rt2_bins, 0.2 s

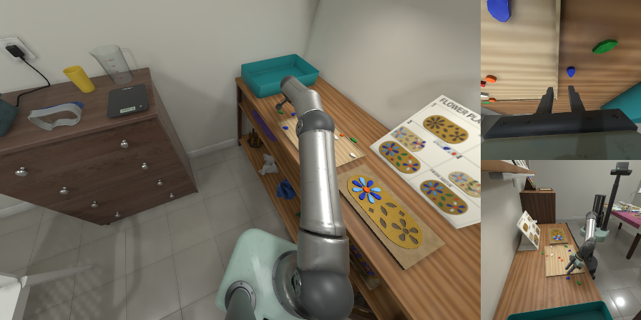R 815 155 57, 45 -36 -82, 62 79 0, 29. Base. Camera -1 177 641, 52 21 -82, 38 -93 0

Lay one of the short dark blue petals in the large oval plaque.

0 138 140 119 126 126 130 188 128 128 128
